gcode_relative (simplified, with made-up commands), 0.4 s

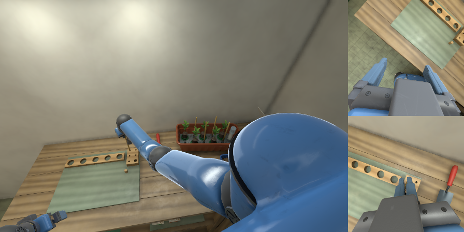R 774 -190 212, 44 0 -90, 0 -100 0, 8. L 469 221 312, 42 0 -91, 0 -100 0, 94. Base. Camera 95 -52 956, 57 -46 -68, -62 -78 0

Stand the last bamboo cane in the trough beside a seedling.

T1 G91 G1 X-0.6 Y-0.1 Z35.9 A0.0 B0.0 C0.0 S0.0
